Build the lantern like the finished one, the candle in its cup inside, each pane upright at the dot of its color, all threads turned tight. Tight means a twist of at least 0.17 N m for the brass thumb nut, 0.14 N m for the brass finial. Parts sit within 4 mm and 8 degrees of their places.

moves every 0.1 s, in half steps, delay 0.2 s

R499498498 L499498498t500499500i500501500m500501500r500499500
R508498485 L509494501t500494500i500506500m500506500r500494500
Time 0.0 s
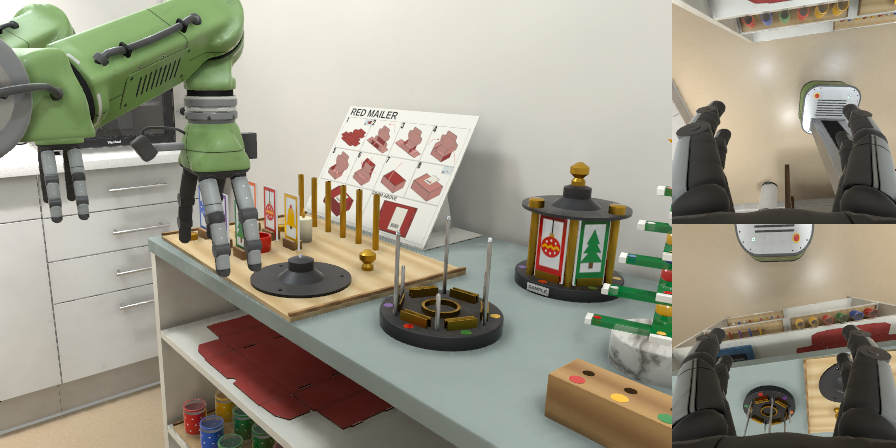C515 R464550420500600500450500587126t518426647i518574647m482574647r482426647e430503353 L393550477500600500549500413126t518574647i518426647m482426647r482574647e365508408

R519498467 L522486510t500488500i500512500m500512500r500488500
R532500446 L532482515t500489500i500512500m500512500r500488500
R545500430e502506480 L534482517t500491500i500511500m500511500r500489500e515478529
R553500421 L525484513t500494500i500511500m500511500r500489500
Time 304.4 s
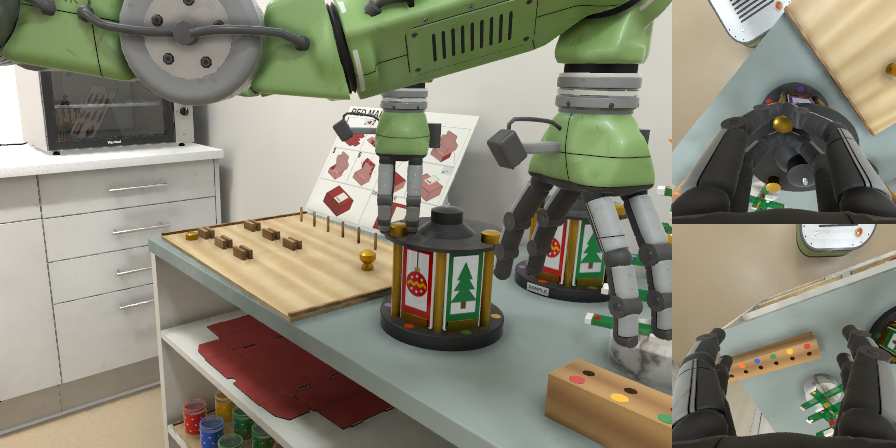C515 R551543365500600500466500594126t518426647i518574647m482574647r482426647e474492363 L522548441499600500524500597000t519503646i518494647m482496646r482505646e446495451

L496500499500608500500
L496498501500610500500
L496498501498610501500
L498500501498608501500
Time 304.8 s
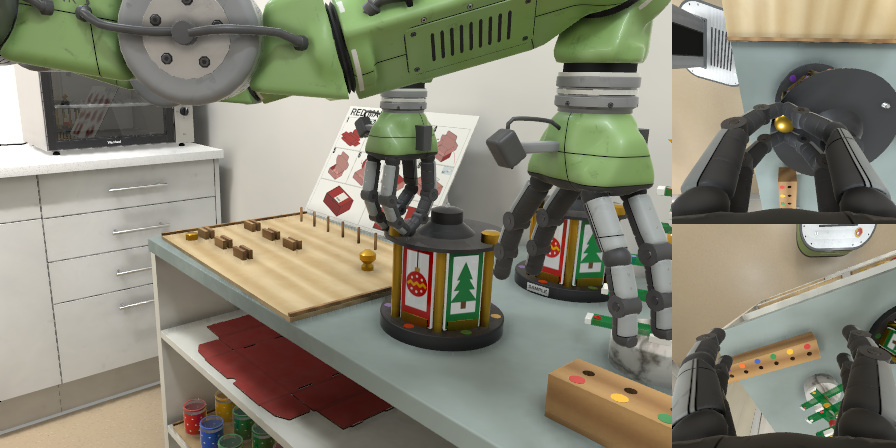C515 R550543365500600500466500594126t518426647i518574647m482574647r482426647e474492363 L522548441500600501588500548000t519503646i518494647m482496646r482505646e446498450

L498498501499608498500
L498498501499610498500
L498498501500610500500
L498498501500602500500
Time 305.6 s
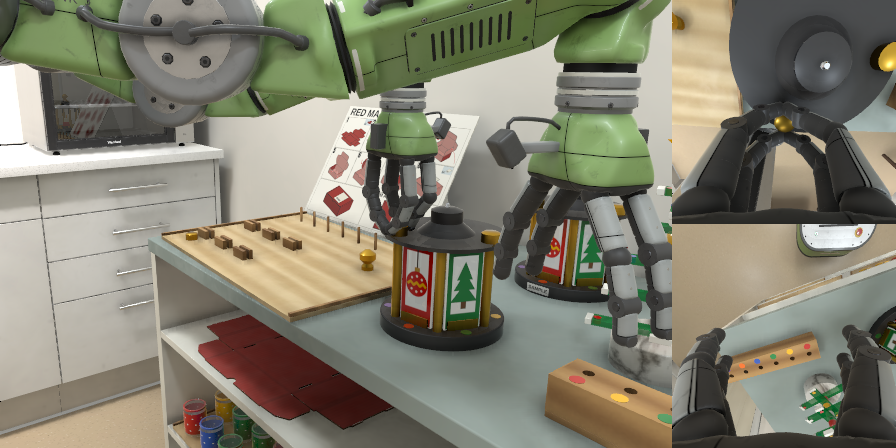C515 R550543365500600500466500594126t518426647i518574647m482574647r482426647e474492363 L522548441500600500561500421000t519503645i518494647m482496646r482505646e447504450

Lt499476484i500538472m500536473r500463473
L497500499500488500500t499483489i500529481m500527482r500472482
L497498499500470500500t499498497i500509493m500507494r500492494
L496498499500438500500t500509501i500494499m500492500r500507500
L496498499499408498500t500509501i500492500m500491500r500509500
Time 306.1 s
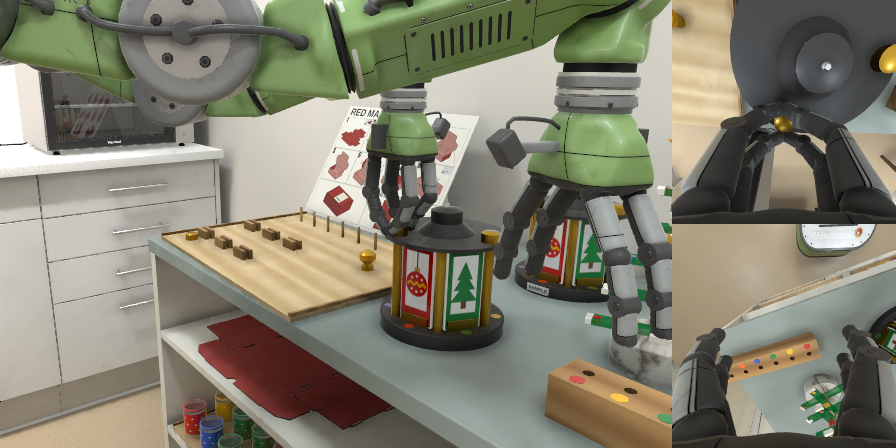C515 R550543365500600500466500594126t518426647i518574647m482574647r482426647e474492363 L522548441500600500566500425000t519504645i518494647m482495646r482505646e447504450

L496500499499394498500r500508501
L498500501500392500500t500505501i500495501m500495501r500505501
L498498501500392500500t500502501m500498501
L499498503500394500500t500501500
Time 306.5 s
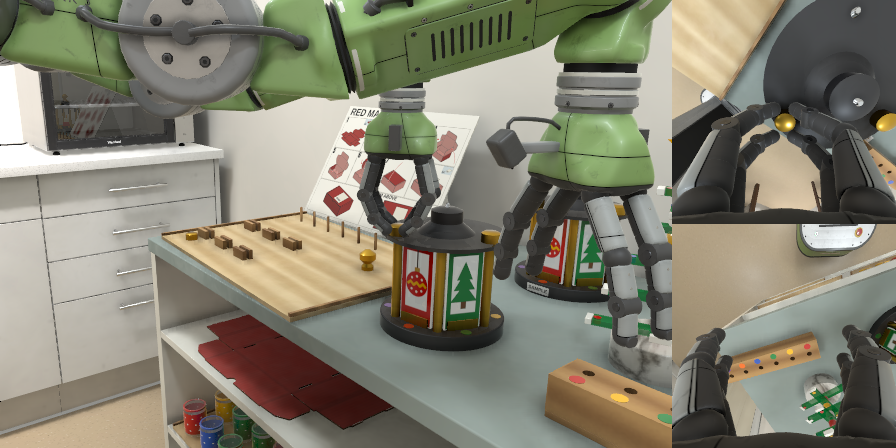C515 R550543365500600500466500594126t518426647i518574647m482574647r482426647e474492363 L522548441500600500598500483010t519513646i518488646m482487646r482513646e446502450

L497500503500394500500
L497498503500392500500
L498498501500392500500
L498498501500392500500
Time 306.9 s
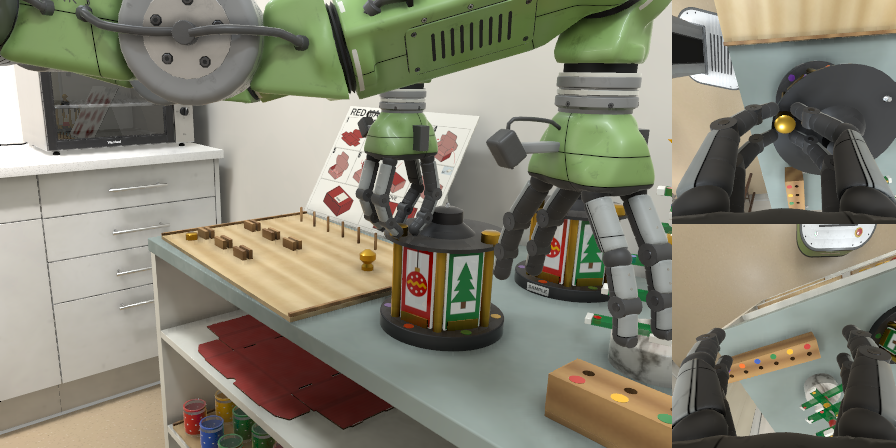C515 R550543365500600500466500594126t518426647i518574647m482574647r482426647e474492363 L522548441500600500581500559012t519514646i518486646m482486647r482514646e446498451

L496498499500392500500
L498498501500394500500
L498500501500394500500e502490499
L498498501500392500500
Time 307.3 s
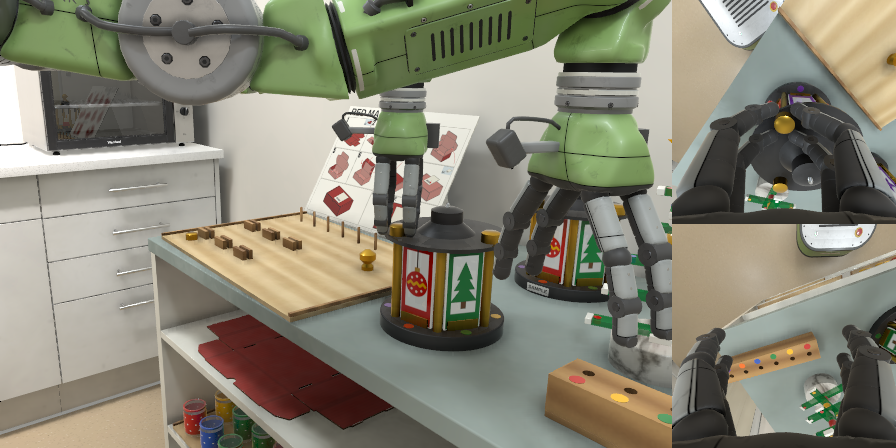C515 R550543365500600500466500594126t518426647i518574647m482574647r482426647e474492363 L522548441500600500512500599012t519514646i518486646m482486647r482514646e445493451

L498498501500392500500
L496498501500392500500
L496500501500392500500
L496500501500394500500
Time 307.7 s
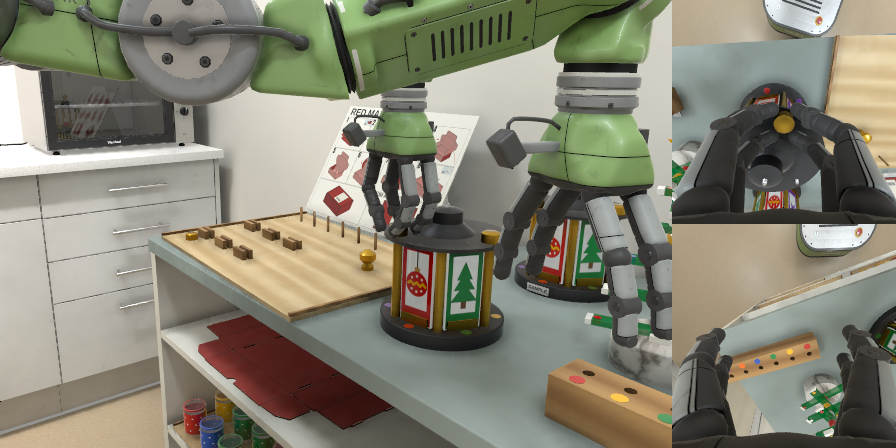C515 R550543365500600500466500594126t518426647i518574647m482574647r482426647e474492363 L522548441499600500445500584012t519514646i518486646m482486647r482514646e445490451

L498498501500394500500
L498498501500392500500
L498498501499392498500
L496498501502394499500
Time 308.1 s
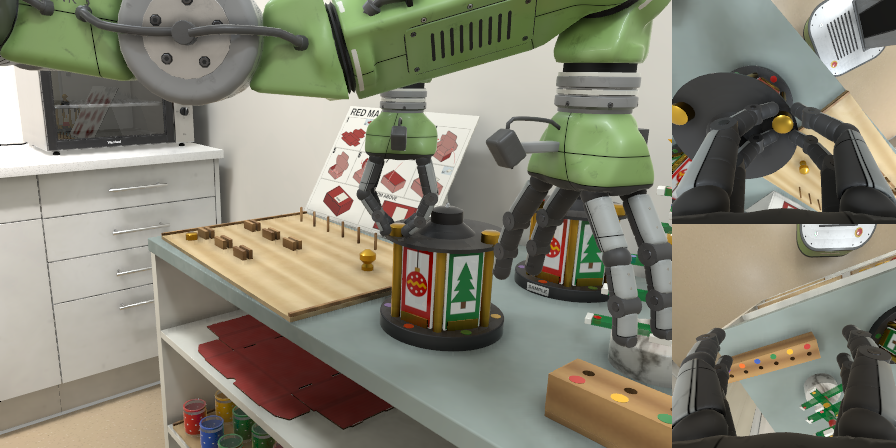C515 R550543365500600500466500594126t518426647i518574647m482574647r482426647e474492363 L522548441499600500400499508012t519514646i518486646m482486647r482514646e445486451

L496498501500392500500
L498498501500392500500
L496500501500394500500
L498498501502394499500
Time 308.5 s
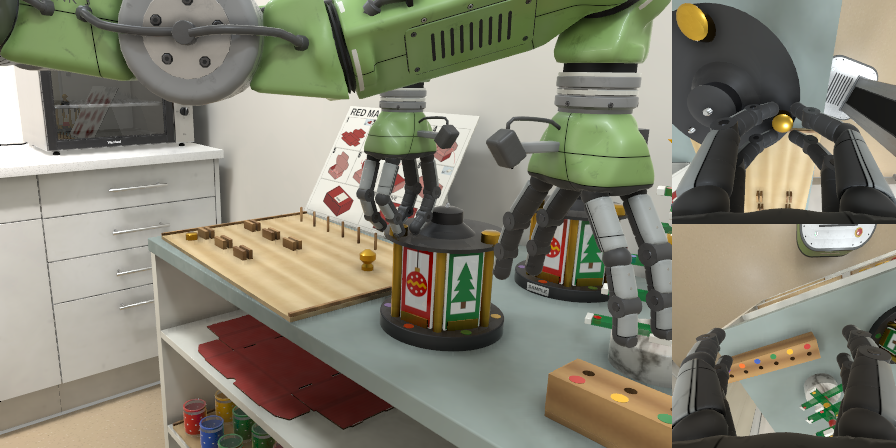C515 R550543365500600500466500594126t518426647i518574647m482574647r482426647e474492363 L522548441500600500426500433012t519514646i518486646m482486647r482514646e445482451

L498498501500392500500
L498498501499400498500
L496500501500438500500
L496500501500478500500
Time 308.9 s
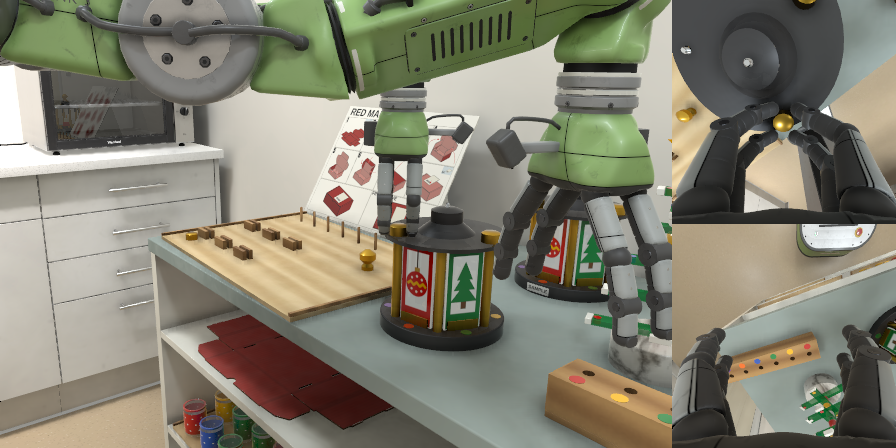C515 R550543365500600500466500594126t518426647i518574647m482574647r482426647e474492363 L522548441500600500497500400012t519514646i518486646m482486647r482514646e445480451

hold
L498498501
Lt500498500i500502500m500503500r500498500
Lt500495500i500504500m500505500r500495500
Li500504500m500505500
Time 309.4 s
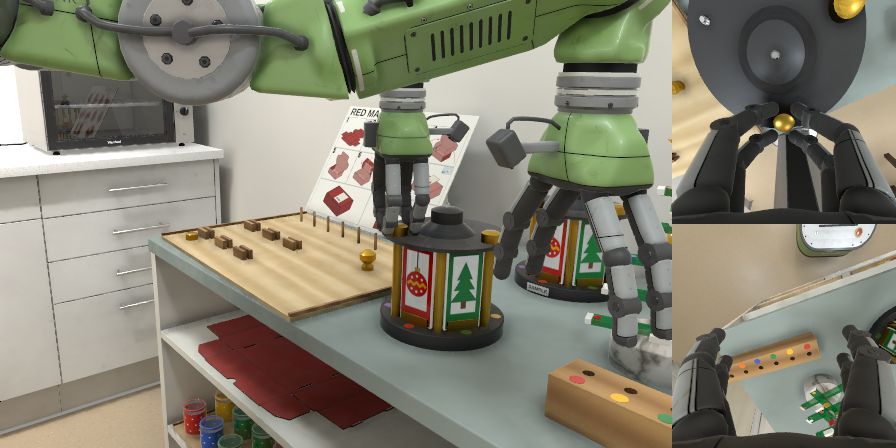C515 R550543365500600500466500594126t518426647i518574647m482574647r482426647e474492363 L522548441500600500515500401012t519514646i518486646m482486647r482514646e445481451

Lt500495500i500505500m500506500r500495500
Lt500495500i500505500m500506500r500495500
Lt500495500i500505500m500505500r500495500
Lt500498500i500503500m500502500r500498500
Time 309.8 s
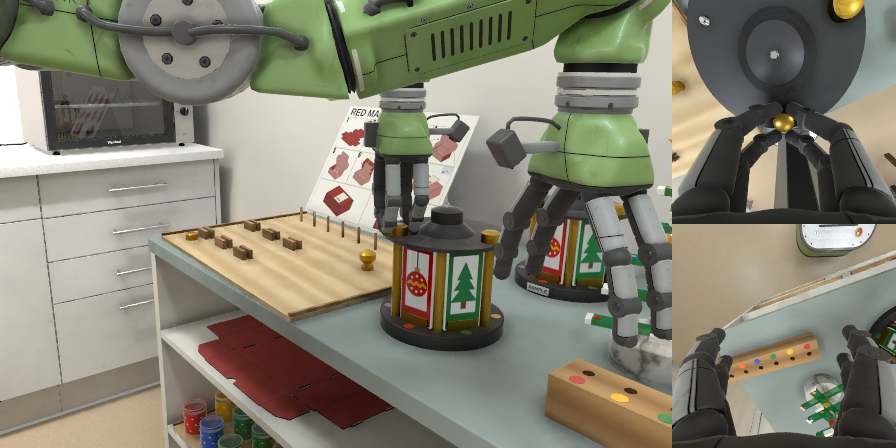C515 R550543365500600500466500594126t518426647i518574647m482574647r482426647e474492363 L522548441500600500515500401003t519509646i518490647m482491647r482509647e445481451

Lt500492496i500513494m500514493r500487494
Lt500486493i500521489m500522488r500479489
Lm500521489
L496498501500508500500t499485492i500522488m500524487r500477487
L496498499500546500500t499483491i500526485m500527484r500474485
L496498499500586500500t499482489i500528483m500528482r500472483
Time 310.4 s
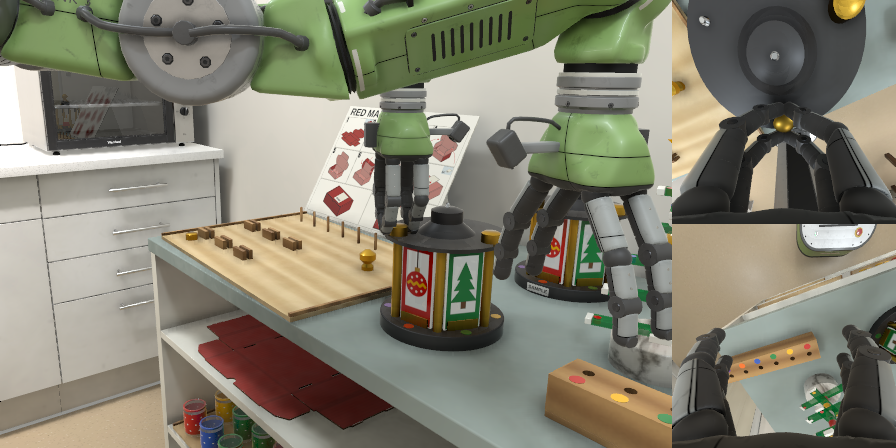C515 R550543365500600500466500594126t518426647i518574647m482574647r482426647e474492363 L522548441500600500515500401000t519505646i518494646m482495646r482505646e445481451

L496498499500606500500t500480488i500531480m500531479r500469480
L496498501500610500500t500478486i500534477m500534476r500466477
L496498501499610498500t500476484i500537473m500537472r500463473
L496498501499610498500i500537474m500537473
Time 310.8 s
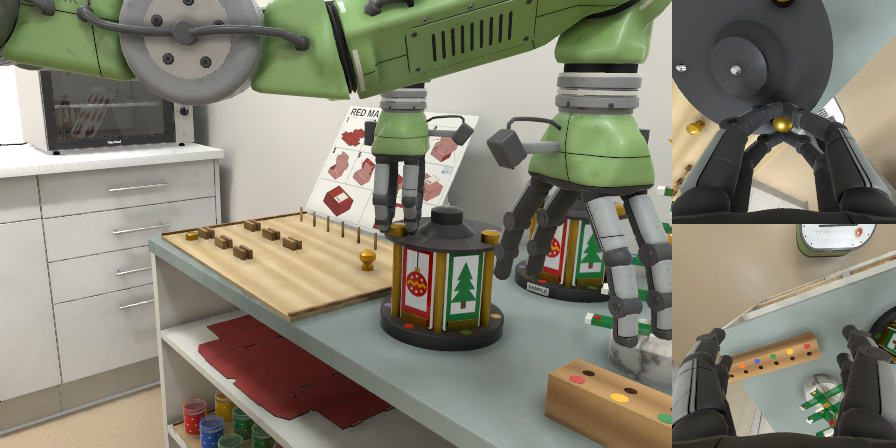C515 R551543365500600500466500594126t518426647i518574647m482574647r482426647e474492363 L522548441500600500462500407000t519504645i518494646m482495646r482505646e445483451

L496498501500610500500
L498498501500612500500
L498498501500610500500
L498498501500610500500
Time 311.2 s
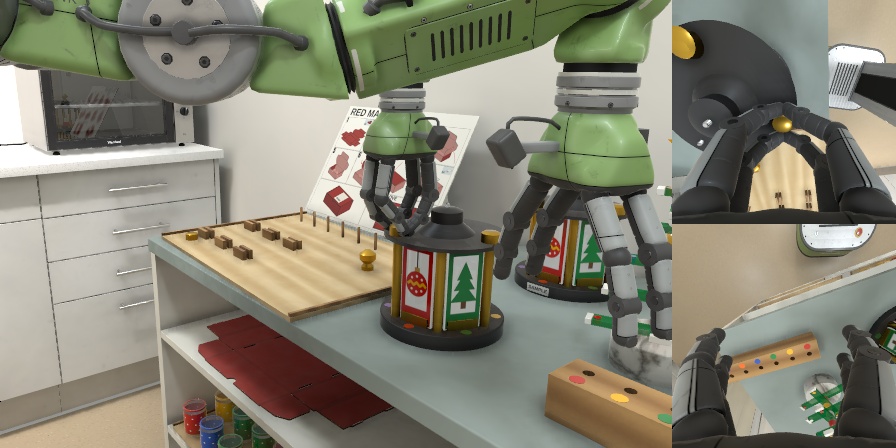C515 R550543365500600500466500594126t518426647i518574647m482574647r482426647e474492363 L522548441500600500406500465000t519503645i518494646m482496646r482505646e445486451

L498498501500610500500
L497498499500610500500
L497498499500610500500
L496498499500610500500
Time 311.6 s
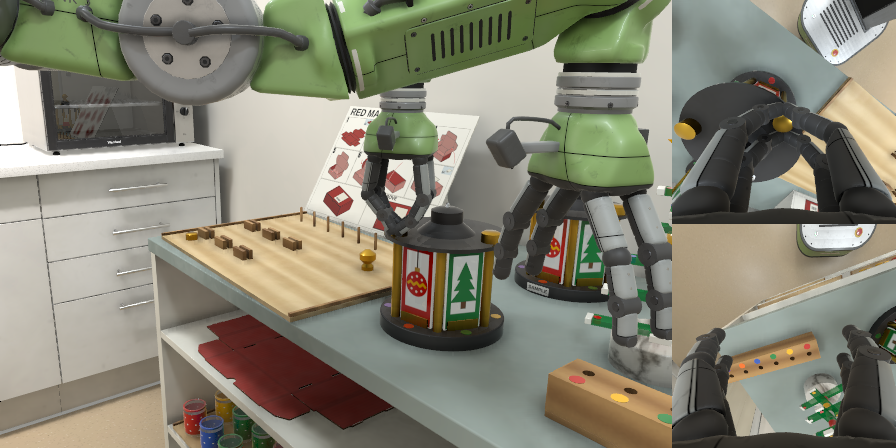C515 R550543365500600500466500594126t518426647i518574647m482574647r482426647e474492363 L522548441500600500411500546000t519503645i518494646m482496646r482505646e445489451

L496498499500610500500
L496498499500610500500
L496498499500610500500
L496498499500610500500
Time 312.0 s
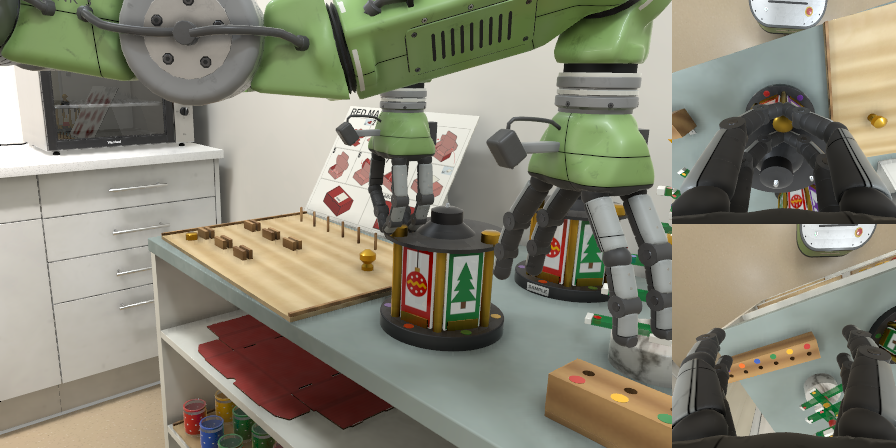C515 R551543365500600500466500594126t518426647i518574647m482574647r482426647e474492363 L522548441500600500474500597000t519503645i518494646m482496646r482505646e445493451

L496498499500610500500
L496498499500610500500
L496498499500608500500
L496498501500610500500
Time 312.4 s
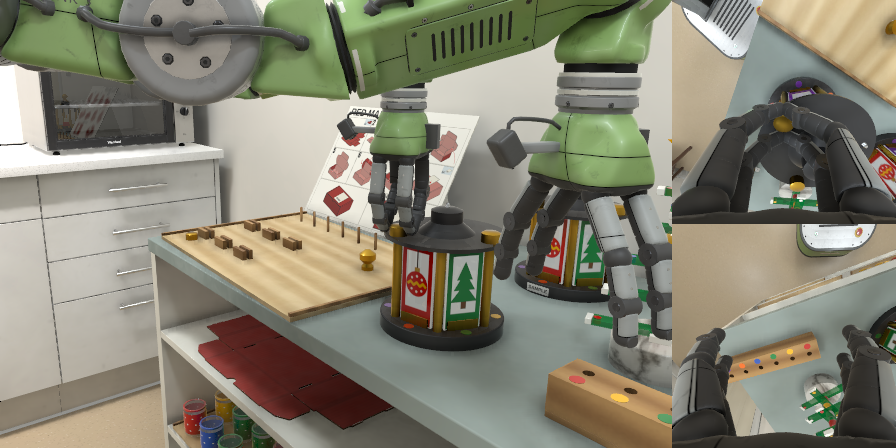C515 R550543365500600500466500594126t518426647i518574647m482574647r482426647e474492363 L522548441500600500554500584000t519503645i518494646m482496646r482505646e446496451

L496498501500610500500
L498498501500610500500
L498498501500610500500
L498498501500610500500
